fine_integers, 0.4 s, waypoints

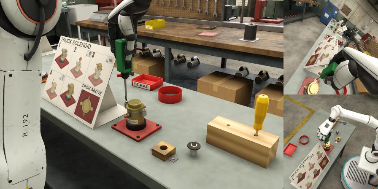R 593 165 267, 0 2 -100, 37 93 2, 36, tips 25 38 176, 30 95 178, 5 97 179, -18 90 173, -39 94 155. Base. Camera -64 -349 499, 75 51 -42, 55 -84 -4
59311,16497,26688,-5860,-30792,-299,3617,2548,3847,17631,2955,9536,17809,523,9651,17869,-1776,9034,17259,-3939,9352,15533,0,0,0

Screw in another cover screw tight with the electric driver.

59342,16466,26137,-5863,-30805,-305,2093,2607,6832,16720,2881,8014,17390,600,8546,17498,-1777,9033,17263,-3935,9344,15533,-10,13,1
